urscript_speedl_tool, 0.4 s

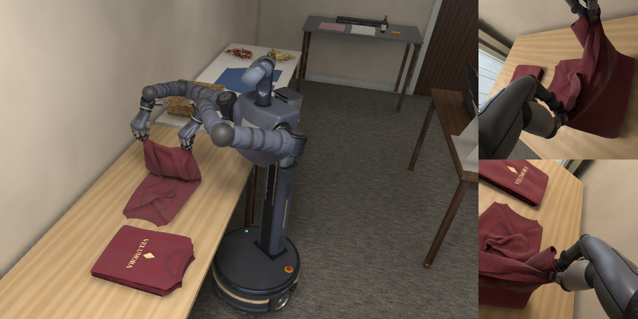R -417 985 1608, 5 99 10, -47 12 -87, 0, tips 16 40 125, 22 51 126, 5 51 125, -12 47 122, -28 49 109. L -203 985 1553, 10 99 6, 84 -12 53, 0, tips 16 -35 123, 21 -48 125, 8 -47 125, -13 -47 121, -28 -49 110. Base. Camera 1254, 2 56 83, 100 -4 0

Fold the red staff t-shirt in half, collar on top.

speedl(in_tool([-0.002, -0.047, 0.007, 0.01, 0.02, 0.03]), a=5) # right
rq_move(255) # right
set_thumb([0.000, 0.000, 0.000]) # right
set_index([0.000, 0.000, 0.000]) # right
set_middle([0.000, 0.000, 0.000]) # right
set_ring([0.000, 0.000, 0.000]) # right
set_little([0.000, 0.000, 0.000]) # right
speedl(in_tool([0.017, 0.035, 0.004, -0.01, -0.02, 0.03]), a=5) # left
rq_move(255) # left
set_thumb([0.000, 0.000, 0.000]) # left
set_index([0.000, 0.000, 0.000]) # left
set_middle([0.000, 0.000, 0.000]) # left
set_ring([0.000, 0.000, 0.000]) # left
set_little([0.000, 0.000, 0.000]) # left
set_base([0.031, 0.000, 0.030])
